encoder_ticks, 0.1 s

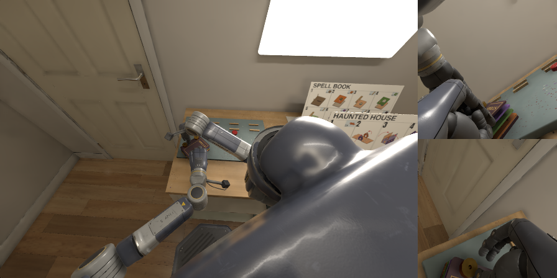R joints 66 37 -78 109 17 -82 36, 487 -255 68, -1 1 -100, 98 -21 -1, 18, tips 18 29 125, 23 61 126, 6 62 126, -10 40 66, -22 39 59. L joints -16 32 -80 78 -50 -51 88, 382 -271 52, 52 -44 -73, -56 47 -68, 0, tips 21 -44 80, 17 -49 125, 6 -43 74, -10 -40 66, -22 -39 60. Torso joints 573. Base. Head -41 52. Camera 89 -52 627, 46 -41 -79, -66 -75 0
2798,2467,1156,3286,2245,1113,2456,18,18,29,125,23,61,126,6,62,126,-10,40,66,-22,39,59,1862,2409,1142,2932,1479,1467,3054,0,21,-44,80,17,-49,125,6,-43,74,-10,-40,66,-22,-39,60,573,0,0,2048,1579,2636

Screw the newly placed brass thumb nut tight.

2642,2451,1215,3254,2069,940,2751,16,16,31,125,23,62,126,6,62,126,-10,40,66,-21,39,59,1862,2410,1143,2933,1480,1467,3052,0,21,-44,80,17,-48,125,6,-43,74,-10,-40,66,-22,-39,61,572,0,0,2048,1579,2636
